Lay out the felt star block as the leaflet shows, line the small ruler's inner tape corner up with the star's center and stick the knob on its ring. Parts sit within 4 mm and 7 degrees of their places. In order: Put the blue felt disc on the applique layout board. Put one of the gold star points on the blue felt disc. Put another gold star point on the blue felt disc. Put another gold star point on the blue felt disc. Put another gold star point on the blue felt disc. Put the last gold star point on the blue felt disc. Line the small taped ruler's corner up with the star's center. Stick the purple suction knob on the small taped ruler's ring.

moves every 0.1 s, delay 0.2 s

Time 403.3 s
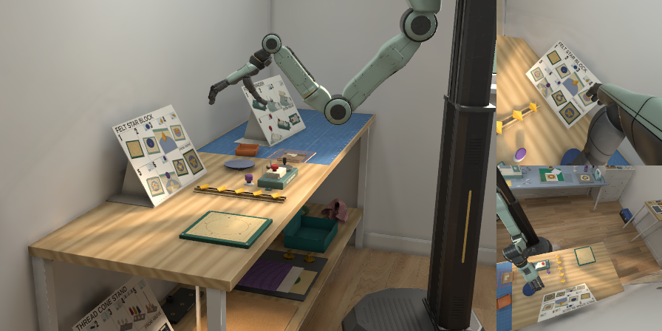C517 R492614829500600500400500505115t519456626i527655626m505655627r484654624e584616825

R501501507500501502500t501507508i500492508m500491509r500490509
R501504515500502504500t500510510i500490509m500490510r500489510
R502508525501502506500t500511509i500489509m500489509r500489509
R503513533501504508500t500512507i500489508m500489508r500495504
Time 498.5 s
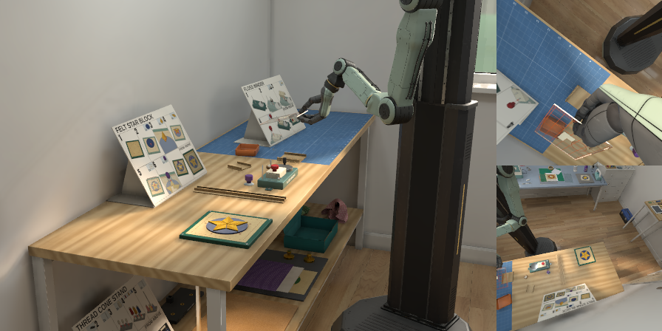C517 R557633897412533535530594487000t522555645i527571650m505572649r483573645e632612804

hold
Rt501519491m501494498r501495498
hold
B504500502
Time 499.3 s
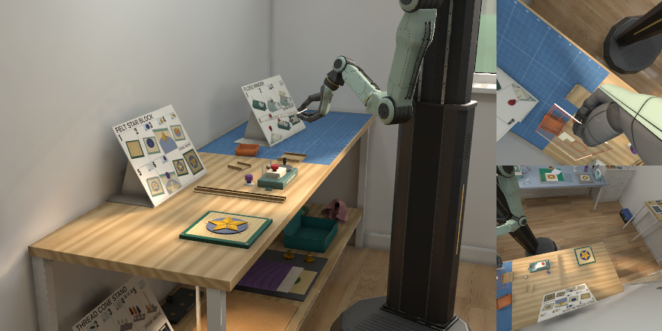C517 R555631894412532534530595487000t522555645i527571650m506571649r484571645e629612800

B541501526
R500500499 B546501528
B551501530
B556502533
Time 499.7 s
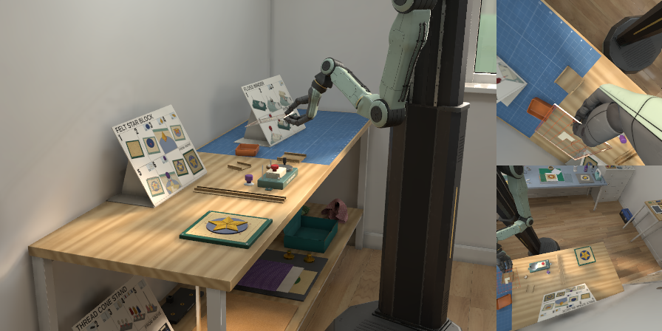C517 R537631874410533528531595489000t522555645i527571650m506571649r484571645e618612785

Rt502520490i500481492m500494497 B559502536
B560502536
R500499499 B561502536
B561502536
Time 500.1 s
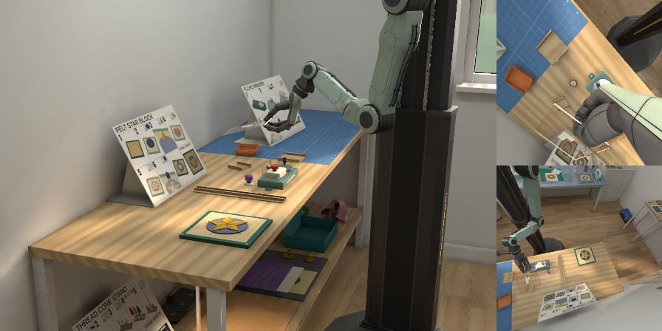C517 R514631841407533518532595493000t522555645i527571650m506571649r484571645e603612760

B559502536
B557502535
B554502532
Rr500499500 B549502528
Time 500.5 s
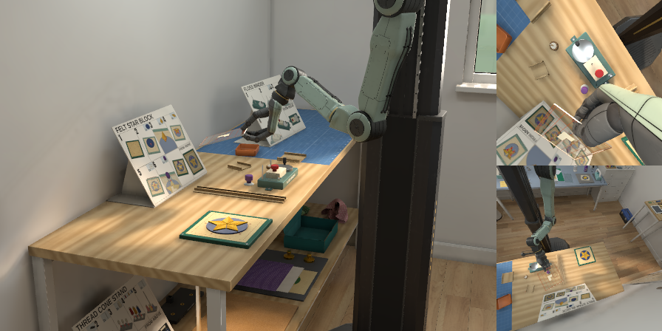C517 R494631803406533507532595497000t522555645i528571650m506571649r484571645e592612734

B543501525
B537501521
B531501519
R501500502 B523501514
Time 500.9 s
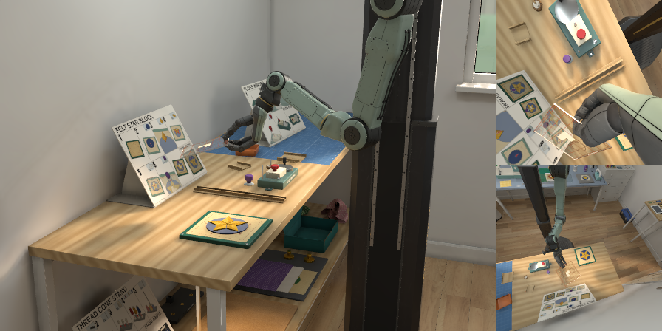C517 R481631773405533500533595499000t522555645i528571650m506571649r484572646e585612714

B515501508
B507500503
B502500498
B500500492
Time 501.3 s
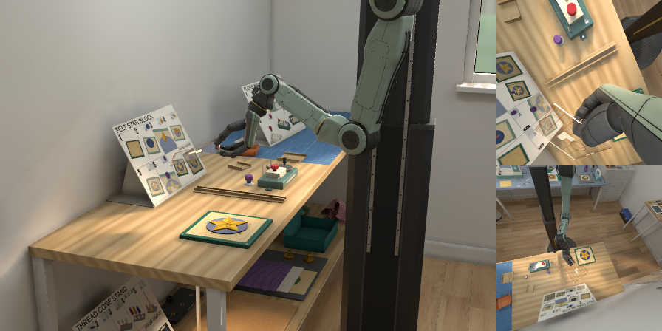C517 R476631759406533496533595501000t522555645i528571650m506571649r484572646e583612706

Rt502521489r500500501 B500500485
B500500477
B500500469
R501500501r500497499 B499500462
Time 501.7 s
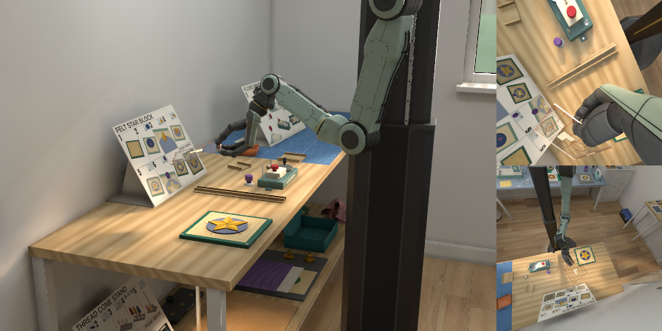C517 R478631764405533499533595499000t522555645i528571650m506572649r484572647e583612707

B499500456
B500500450
B500500445
R500499499 B500500441
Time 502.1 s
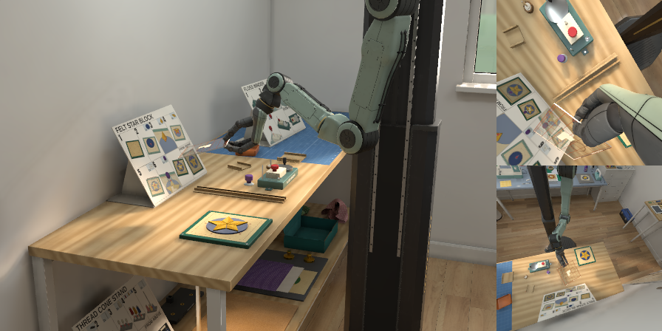C517 R485631778406533509532595496000t522555645i528571650m506572649r483571646e583612709

B500500438
B500500436
R501500501t502521489i498480491r500499500 B500501435
B500501434
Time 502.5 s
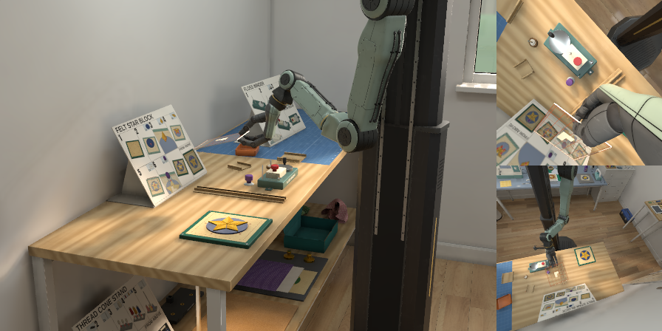C517 R501631801410533528531595490000t522555645i528571650m506572649r483571646e583612715

B501501434
B501501436
B500501438
B500501442
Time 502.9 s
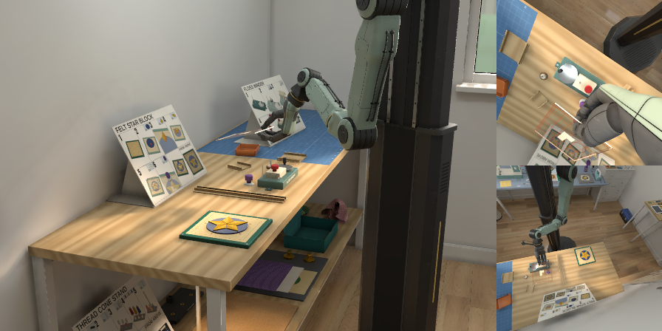C517 R522631821417533546528595483000t521556645i525571649m505571649r483571647e584612719

B500501446
B500501450
R499499499 B500501456
B500501463
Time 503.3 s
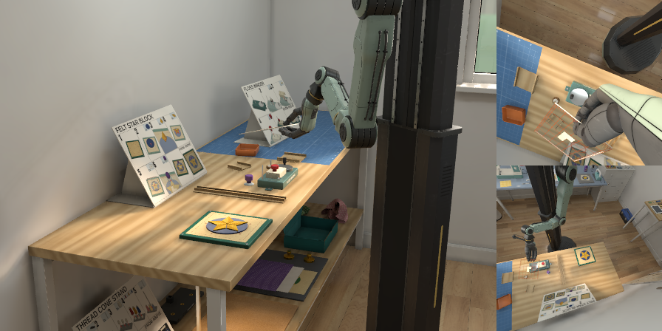C517 R543631834427533560525595479000t521556645i525571649m505571649r483571647e586612723

B500501469
B501501476
B501501484
R499500499 B500501491
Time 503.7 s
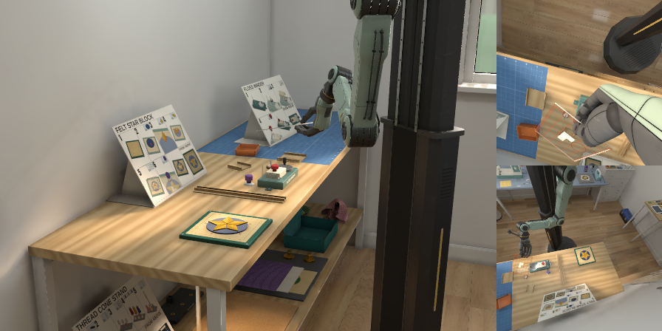C517 R555631840433533567522595476000t521556645i525571649m505571649r483571647e587612725

hold
hold
hold
R500495500500498500500 B500500500
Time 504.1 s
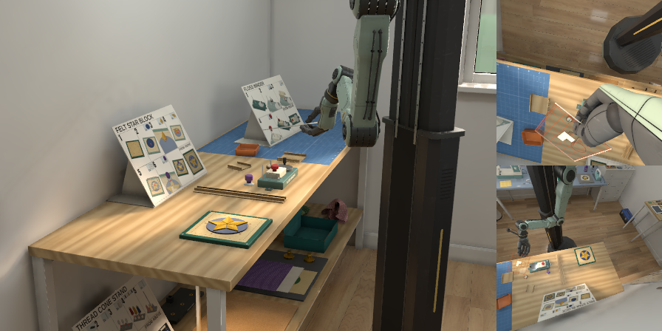C517 R559631841435533569522595476000t521556645i525571649m505571649r483571647e588612725

R499488500500496500500t502522489i501479492r500500501
R498480501500492500500
R497474501500489501500
R495470501501486501500
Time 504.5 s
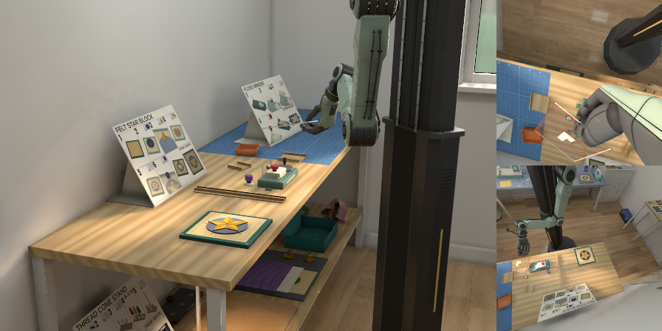C517 R559628841433533567522594476000t521556645i526571649m505571649r483571647e588611727

R492469500501484500500r500501500
R489470500501484500500
R487471499502485501500
R484473498504485502500t501519491i500481493m500496499r501492496
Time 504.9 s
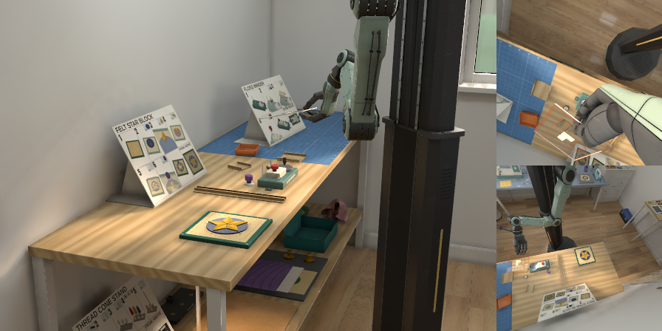C517 R555614840420532550527595483000t521556645i526571650m505572649r483572648e589607739

R482474497506485503500
R480474496507486504500t502520490i500480492m500495498r501494498
R479475496508487504500r500498500
R477476495509487504500
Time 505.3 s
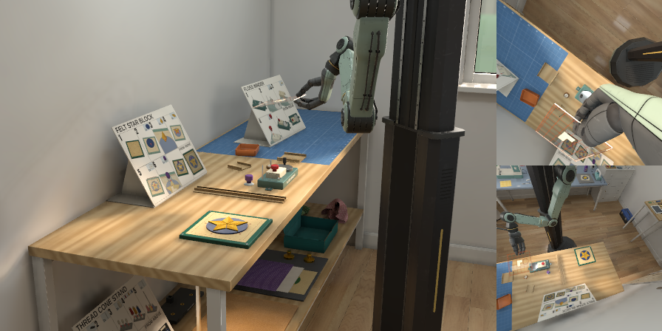C517 R547602839409527533527596495000t522555645i527571650m505571649r484569646e588605746

R474477494509486504500
R472478494508486504500
R472479493507486504500
R471480492507486504500
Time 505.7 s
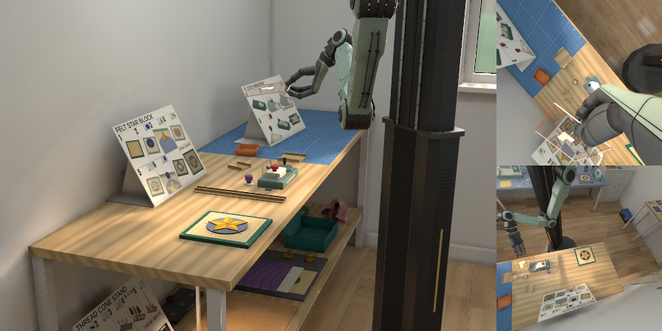C517 R536591836403519516521597513000t522555645i528571650m505571649r483570647e586603750

R470481491507486504500t501521489r500499500
R469482490507486503500
R468483489507486503500
R467484488507486503500
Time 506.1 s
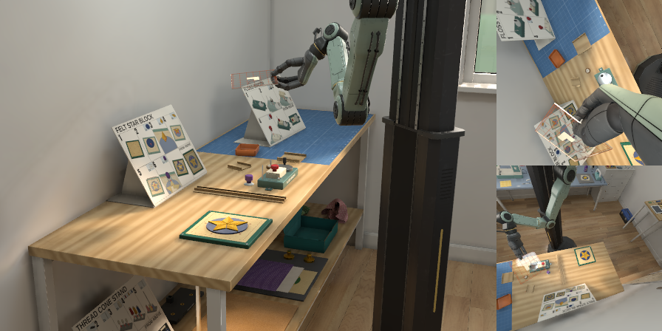C517 R523582831401513497512596527000t522555645i528571650m505571649r483570647e582600755

R467485487507486502500r500499500
R467486485507486502500
R467487484507486502500
R468487483508487501500t501521489r500501500
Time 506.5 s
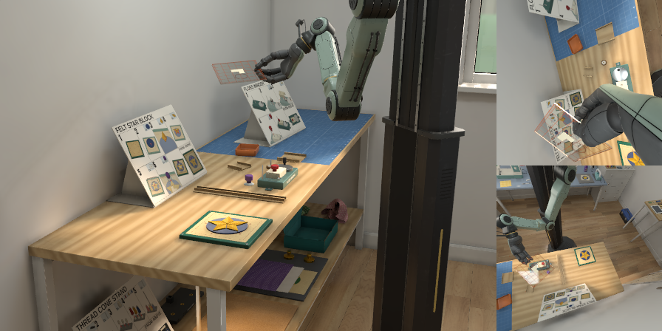C517 R508576825404512476502592539000t522556645i528571650m505571649r483571647e576597758

R468489482508487501500
R469490480508487501500
R470491479509487501500r500497499
R471492478509487501500
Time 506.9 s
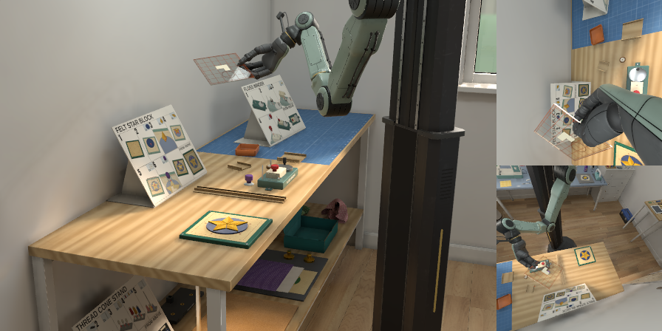C517 R493570816410515458491587549000t522556645i528571650m505572649r483572648e568594760

R472493476509487501500
R474495475510488501500
R476496475510488501500i499479491m501494498r500499500
R479497474510488501500
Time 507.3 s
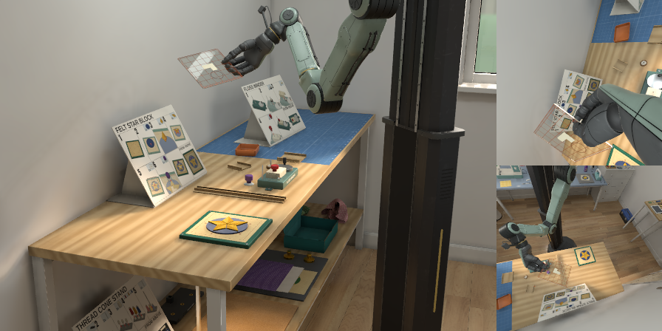C517 R481568805420521443480579558000t522556645i528571650m505572649r483571647e561592760

R480498473511489501500
R482499473511489501500t501522489r501500500
R483499472511489502500
R485501472511489502500
